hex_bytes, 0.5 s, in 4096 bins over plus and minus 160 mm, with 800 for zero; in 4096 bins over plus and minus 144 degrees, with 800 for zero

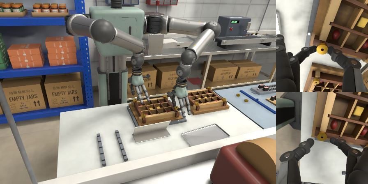R 12 610 1006, -1 100 0, 57 0 -82, 36, tips 0 -28 145, 23 102 129, 0 26 147, -23 101 131. L 260 626 917, 0 100 0, -52 0 86, 21, tips 0 21 145, 23 -87 141, 0 -18 146, -23 -79 145. Base. Camera 713, 2 50 86, 100 -4 0

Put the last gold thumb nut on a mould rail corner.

800800800800800800B698008008008008008008008008008008008008097E9814800800800F35800800800800800800800800800800800800800800800
